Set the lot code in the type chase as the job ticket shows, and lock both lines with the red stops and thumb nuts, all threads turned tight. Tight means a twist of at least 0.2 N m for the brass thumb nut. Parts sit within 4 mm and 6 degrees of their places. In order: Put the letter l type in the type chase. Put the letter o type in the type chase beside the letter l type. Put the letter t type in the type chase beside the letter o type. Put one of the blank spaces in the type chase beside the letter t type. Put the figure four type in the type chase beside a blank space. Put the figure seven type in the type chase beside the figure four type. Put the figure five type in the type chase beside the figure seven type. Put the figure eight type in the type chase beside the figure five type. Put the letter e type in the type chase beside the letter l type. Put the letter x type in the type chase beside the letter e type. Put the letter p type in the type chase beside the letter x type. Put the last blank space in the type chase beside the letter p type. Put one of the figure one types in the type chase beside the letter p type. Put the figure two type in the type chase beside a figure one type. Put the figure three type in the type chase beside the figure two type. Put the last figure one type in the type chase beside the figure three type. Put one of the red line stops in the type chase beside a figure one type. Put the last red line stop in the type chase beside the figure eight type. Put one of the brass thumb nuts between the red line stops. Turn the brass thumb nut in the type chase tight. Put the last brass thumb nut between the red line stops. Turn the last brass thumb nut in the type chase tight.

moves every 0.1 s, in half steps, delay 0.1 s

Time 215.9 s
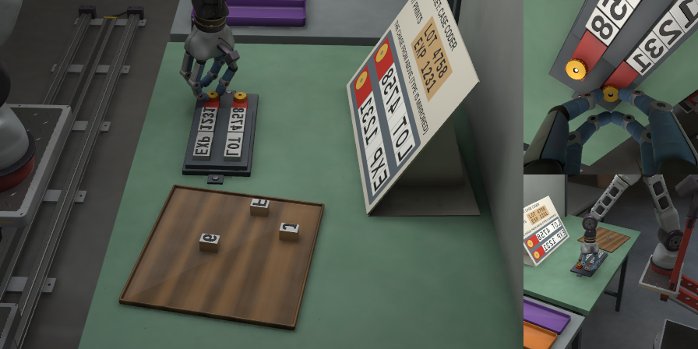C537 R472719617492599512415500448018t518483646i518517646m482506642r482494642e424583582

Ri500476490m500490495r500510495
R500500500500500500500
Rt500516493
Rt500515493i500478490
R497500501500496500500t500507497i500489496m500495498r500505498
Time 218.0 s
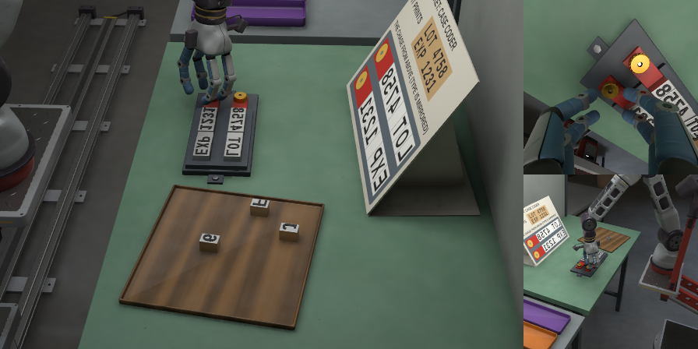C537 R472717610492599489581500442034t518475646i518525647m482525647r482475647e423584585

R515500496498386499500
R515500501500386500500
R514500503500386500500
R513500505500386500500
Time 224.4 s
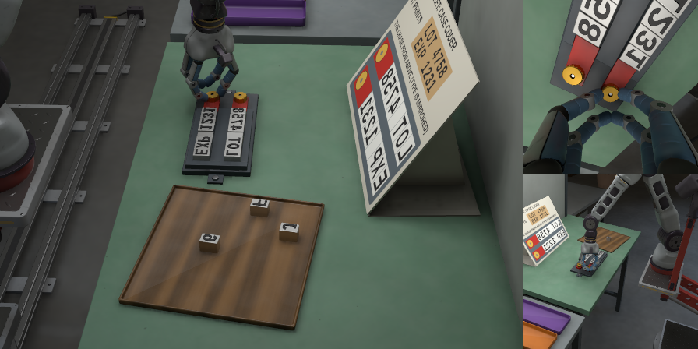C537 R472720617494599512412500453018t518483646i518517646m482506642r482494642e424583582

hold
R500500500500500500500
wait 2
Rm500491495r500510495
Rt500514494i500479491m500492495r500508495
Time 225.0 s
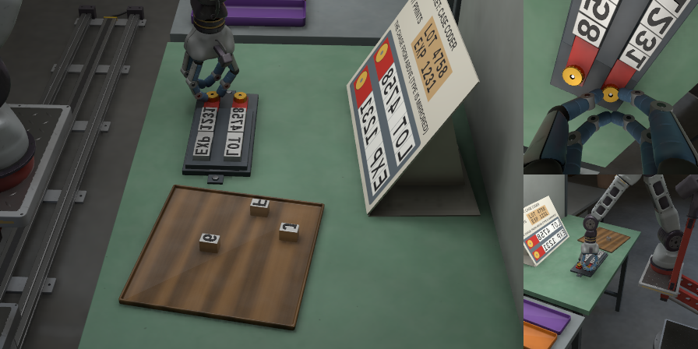C537 R472720617494599512412500453018t518483646i518517646m482506642r482494642e424583582

R499500502500496500500t500506498i500490497m500497498r500503498
R497498501500492500500t500499500i500500501m500502500r500498500
R497498501500490500500i500501500r500498501
R497498501500490500500m500502500r500498500
R498494499500478500500t500500499i500501499m500502500r500498500
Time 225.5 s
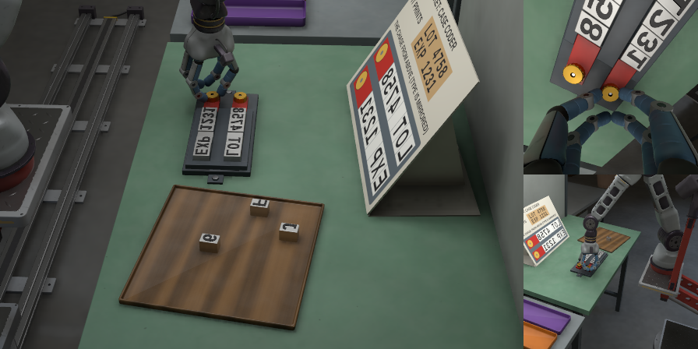C537 R472720617493599512414500449022t518481646i518519647m482508642r482492643e424583583

R496488496500460500500t500498499i500501499m500502500r500497500
R493488492500430500500t500494500i500505500m500508502r500492502
R492494489500404500500t500493501i500507500m500513503r500487503
R495498488497390501500t500496501i500505500m500514503r500487503
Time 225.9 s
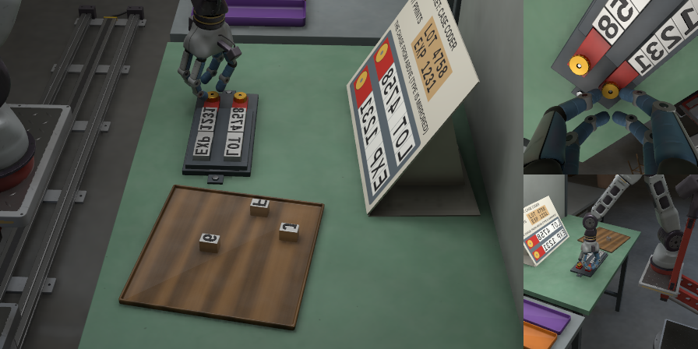C537 R471718616489599509439500421028t518478646i518522646m482512643r482488643e423583582

R496500487497386501500m500510502r500490502
R498500486500386500500
R501500485500386500500m500503501r500497501
R505500487500386500500
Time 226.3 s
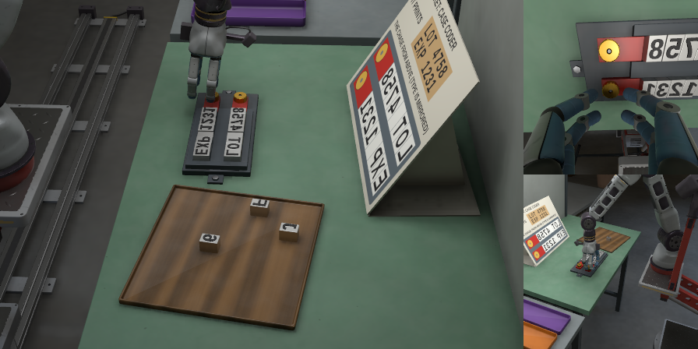C537 R470717613486599498515500401034t518475647i518526646m482524646r482476646e424584584

R508500488498386499500
R510500489498386499500
R511498492500386500500
R513500493500386500500
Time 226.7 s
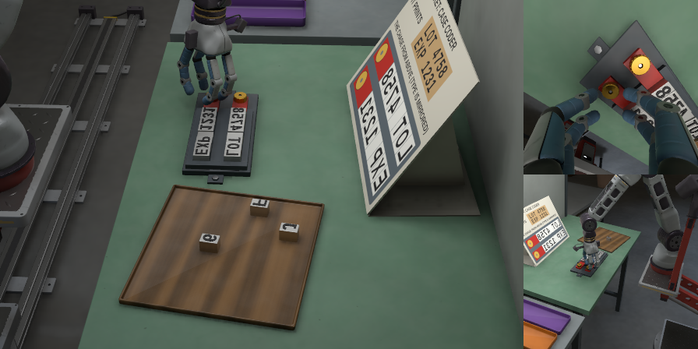C537 R472718610492599488583500444034t518475647i518526646m482525646r482475646e423584586

R515500496498386499500
R513500500498386499500
R514500503500386500500
R513500505500386500500
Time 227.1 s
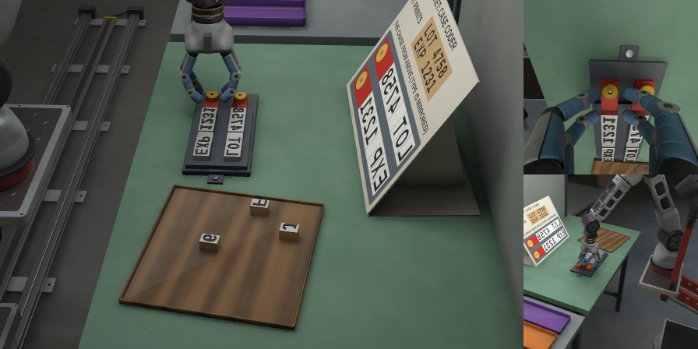C537 R475717610503599486598500522034t518475647i518526646m482525646r482475647e421583586

R513500509498386499500
R510500512498384499500
R509500513500386500500
R505500512500390500500
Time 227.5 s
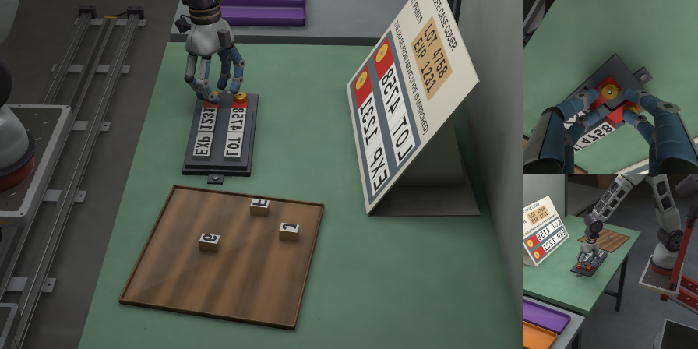C537 R478718612512599493551500586034t518475647i518526646m482525646r482475647e419582584

R503500513500396500500
R501500512498400499500
R498500513498402499500
R496500512500404500500
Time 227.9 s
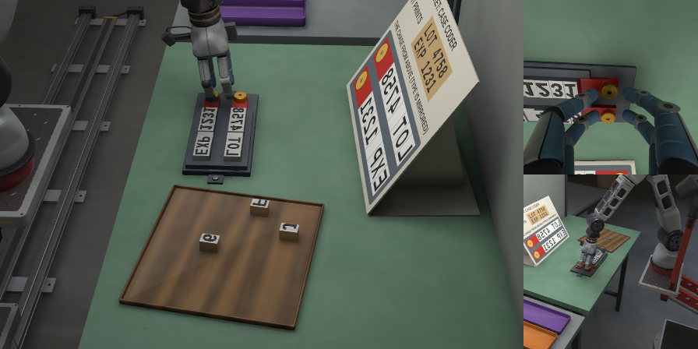C537 R478718615514599503479500598034t518475647i518526646m482525646r482475647e419581583

R495500511500404500500
R493500510500404500500
R489500508500402500500
R488502505500402500500
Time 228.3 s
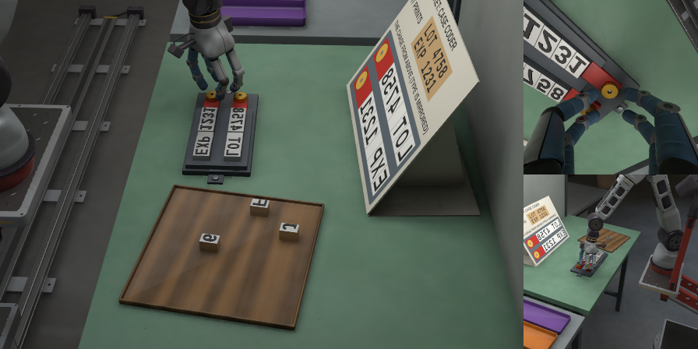C537 R477718617509599511422500563034t518475647i518526646m482525646r482475647e420581582

R489506504498406499500
R492510503498422499500
R493512501500444500500
R496508500500470500500
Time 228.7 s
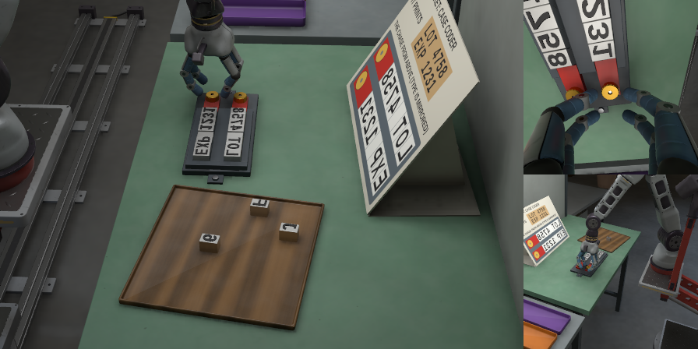C537 R474719618501599514400500507034t518475647i518526646m482525646r482475647e422582582

hold
hold
Rt500501500r500501500
R499500502500502500500t500505500i500496500m500496500r500504500
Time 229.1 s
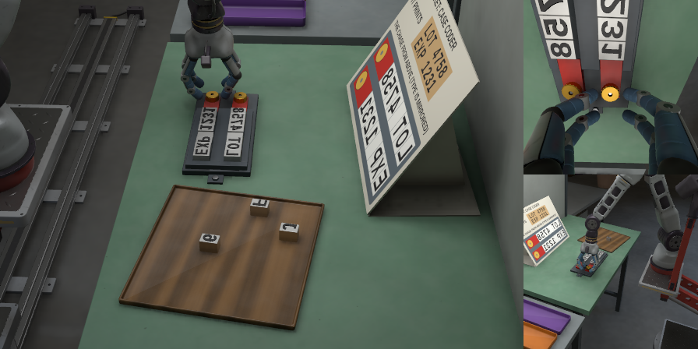C537 R474720618500599514400500499034t518475647i518526646m482525646r482475646e422583582

R502500501500504500500t500508500i500493500m500493500r500508500
R502500501500506500500t500510500i500489500m500490500r500510500
R500500500500506500500t500505500i500489500m500489500r500510500
R500500500500510500500t500500499i500501500m500496500r500505500
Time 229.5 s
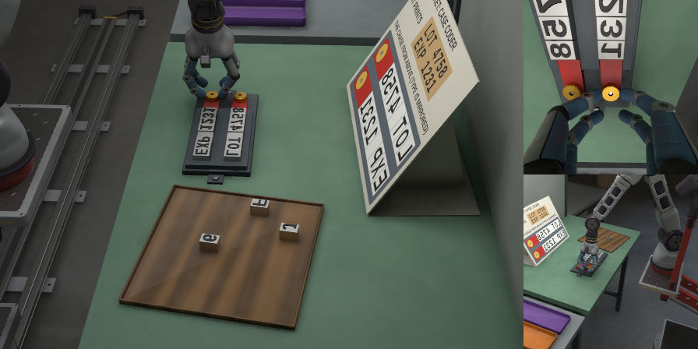C537 R474720618501599514400501502021t518482648i518519647m482516646r482484647e422583582

R503500499502528501500i500502499m500496500r500504500
R507500499502548501500t500510497i500490496m500493497r500507497
R509500496500572500500t500521492i500473489m500478489r500522489
R511500496500590500500t500530486i500461479m500467480r500533479
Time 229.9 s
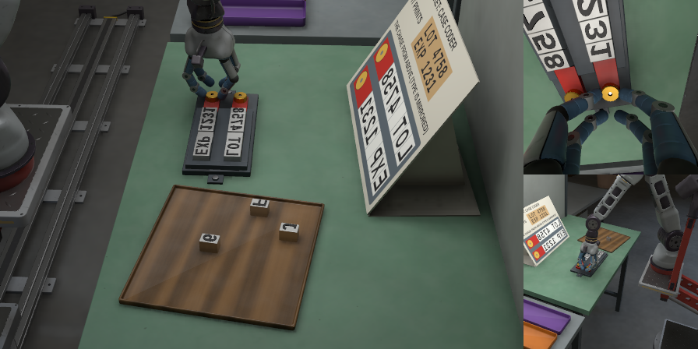C537 R476720618505599513406500534018t518483647i518518646m482507643r482494644e422582582

R510500494500598500500t500531483i500459476m500470480r500530479
R508500493500596500500m500472482r500528481
R507500490500594500500
R504500488502592501500i500461477
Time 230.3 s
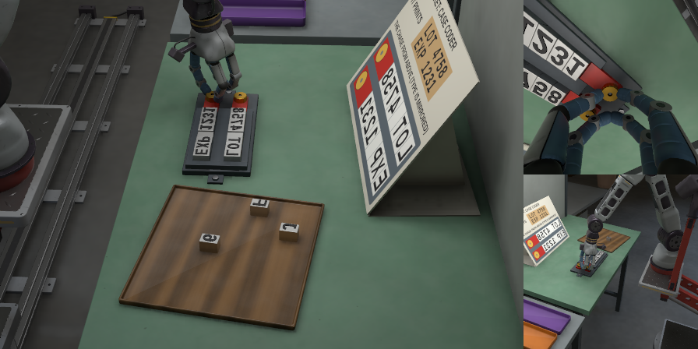C537 R478720616512599507448500586017t518483647i518516646m482505642r482495643e421582583

R503500490502594501500t501530484
R501500489500596500500
R497500487500598500500
R496500489500596500500
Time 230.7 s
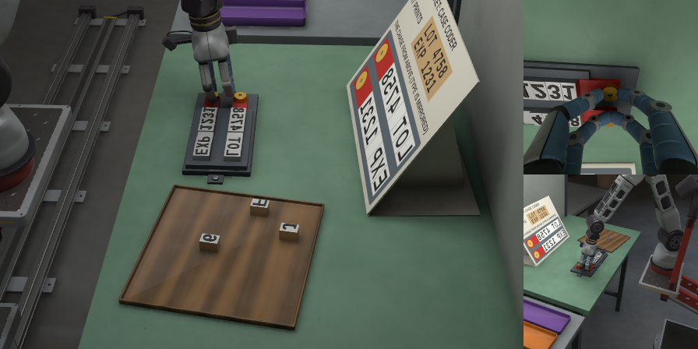C537 R479720613514599498513500599017t518483647i518516646m482505642r482495643e420582584

R494500490500590500500
R493500492500582500500
R494500495502572501500
R493500496502566501500
